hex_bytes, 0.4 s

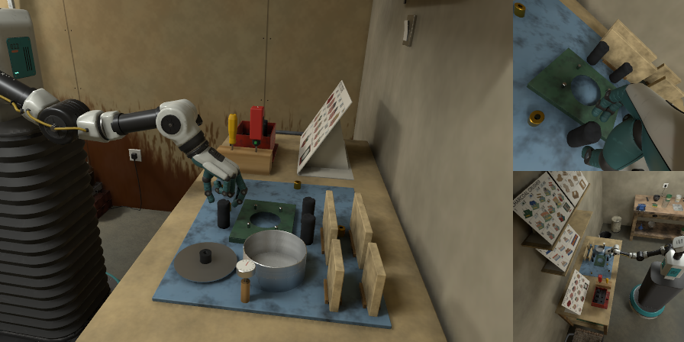R -69 418 784, 0 100 0, 99 0 -12, 44, tips 15 17 124, 24 77 126, 6 76 125, -10 40 66, -21 39 59. Base. Camera 505, 1 40 92, 100 -3 0

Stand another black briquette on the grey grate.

7F980388B8008008008E07FF8218068007D98008007E4800800800800800800800800800800
